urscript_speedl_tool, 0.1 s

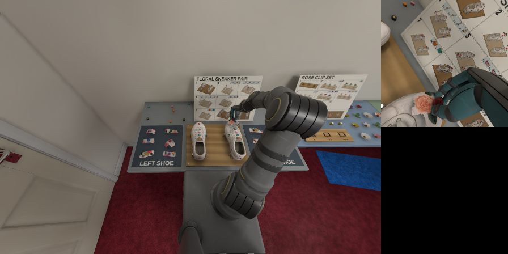R 260 611 474, 1 97 -23, -26 22 94, 10, tips 13 26 105, 20 48 106, 5 48 105. Base. Head 0 56. Camera 1536, 0 83 56, 100 0 0

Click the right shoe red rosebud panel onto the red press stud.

speedl(in_tool([-0.006, 0.000, 0.057, -0.01, 0.19, 0.05]), a=5)
rq_move(255)
set_thumb([0.000, 0.000, 0.000])
set_index([0.000, 0.000, 0.000])
set_middle([0.000, 0.000, 0.000])
set_base([0.000, 0.000, 0.00])
set_head([0.00, 0.00])
